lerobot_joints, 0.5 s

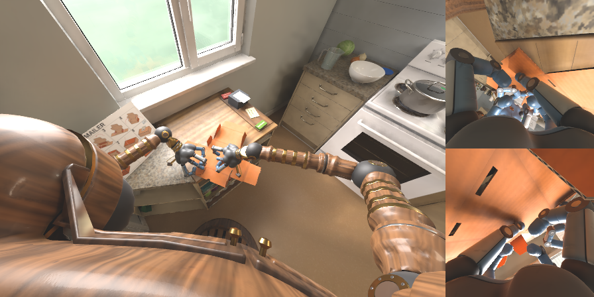R joints 30 63 -115 106 53 -34 4, 519 178 14, 7 67 -74, 8 73 67, 12, tips 0 3 177, 34 0 132, 0 34 132, -34 0 133. L joints 98 53 -114 116 88 -76 -77, 428 250 27, -8 -67 -74, 9 74 -67, 13, tips 0 -2 178, 34 0 132, 0 -35 132, -35 0 132. Torso joints 445. Base. Camera 100 22 816, 52 16 -84, 30 -96 0
{"right_j1.pos": 30.4, "right_j2.pos": 62.6, "right_j3.pos": -114.8, "right_j4.pos": 106.3, "right_j5.pos": 52.7, "right_j6.pos": -34.4, "right_j7.pos": 4.2, "right_grip.pos": 6, "right_thumb_x.pos": 0.0, "right_thumb_y.pos": 2.5, "right_thumb_z.pos": 177.4, "right_index_x.pos": 34.1, "right_index_y.pos": -0.2, "right_index_z.pos": 132.2, "right_middle_x.pos": 0.2, "right_middle_y.pos": 34.2, "right_middle_z.pos": 132.3, "right_ring_x.pos": -34.4, "right_ring_y.pos": 0.4, "right_ring_z.pos": 132.6, "left_j1.pos": 98.4, "left_j2.pos": 53.4, "left_j3.pos": -114.2, "left_j4.pos": 115.7, "left_j5.pos": 87.9, "left_j6.pos": -75.6, "left_j7.pos": -76.8, "left_grip.pos": 7, "left_thumb_x.pos": 0.0, "left_thumb_y.pos": -1.8, "left_thumb_z.pos": 178.1, "left_index_x.pos": 33.9, "left_index_y.pos": 0.2, "left_index_z.pos": 132.2, "left_middle_x.pos": 0.2, "left_middle_y.pos": -34.6, "left_middle_z.pos": 132.5, "left_ring_x.pos": -34.6, "left_ring_y.pos": -0.4, "left_ring_z.pos": 131.8, "t1.pos": 444.9, "forward.pos": 0.0, "left.pos": 0.0, "turn_left.pos": 0.0}

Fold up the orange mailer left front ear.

{"right_j1.pos": 29.9, "right_j2.pos": 62.3, "right_j3.pos": -115.0, "right_j4.pos": 105.5, "right_j5.pos": 52.8, "right_j6.pos": -34.5, "right_j7.pos": 4.1, "right_grip.pos": 20, "right_thumb_x.pos": 0.0, "right_thumb_y.pos": -24.5, "right_thumb_z.pos": 188.4, "right_index_x.pos": 34.2, "right_index_y.pos": -0.2, "right_index_z.pos": 132.1, "right_middle_x.pos": 0.2, "right_middle_y.pos": 34.3, "right_middle_z.pos": 132.2, "right_ring_x.pos": -34.5, "right_ring_y.pos": 0.5, "right_ring_z.pos": 132.5, "left_j1.pos": 98.5, "left_j2.pos": 53.4, "left_j3.pos": -114.3, "left_j4.pos": 115.8, "left_j5.pos": 87.7, "left_j6.pos": -75.4, "left_j7.pos": -76.6, "left_grip.pos": 8, "left_thumb_x.pos": 0.0, "left_thumb_y.pos": 0.3, "left_thumb_z.pos": 178.7, "left_index_x.pos": 34.0, "left_index_y.pos": 0.2, "left_index_z.pos": 132.1, "left_middle_x.pos": 0.3, "left_middle_y.pos": -34.7, "left_middle_z.pos": 132.4, "left_ring_x.pos": -34.7, "left_ring_y.pos": -0.4, "left_ring_z.pos": 131.7, "t1.pos": 444.1, "forward.pos": 0.0, "left.pos": 0.1, "turn_left.pos": 0.0}
